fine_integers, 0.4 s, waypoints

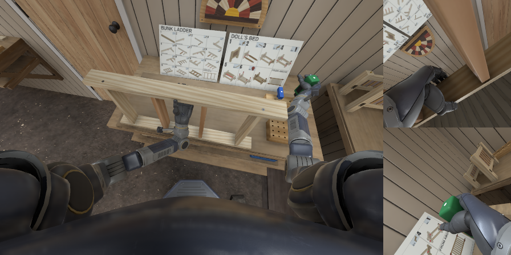R 654 -580 1051, 100 6 1, 5 -100 4, 1, tips 12 25 127, 23 46 112, 4 35 103, -11 44 115, -44 71 97. L 450 51 1154, 0 2 100, -98 19 0, 63, tips 15 -8 124, 21 -86 125, 4 -86 125, -13 -86 121, -27 -80 109. Base. Head 0 63. Camera 97 0 1568, 45 0 -89, 0 -100 0
65438,-57979,105115,-21980,-1065,-22279,81,1172,2491,12702,2252,4621,11215,389,3523,10335,-1145,4418,11511,-4393,7144,9736,44972,5113,115438,-154,174,13769,6291,1505,-825,12439,2139,-8608,12523,436,-8624,12529,-1253,-8626,12132,-2741,-8039,10911,0,0,0,5,10988

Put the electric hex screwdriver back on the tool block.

65438,-59179,103315,-23196,1567,-23344,0,1163,4990,12223,1850,3744,10667,173,2308,8875,-1060,4004,11302,-4393,7142,9732,45019,5065,115641,-119,198,13813,4842,1924,-7128,9740,2004,-4917,11678,473,-6554,12117,-1239,-7777,12087,-2745,-8070,10913,10,-13,5,61,10876
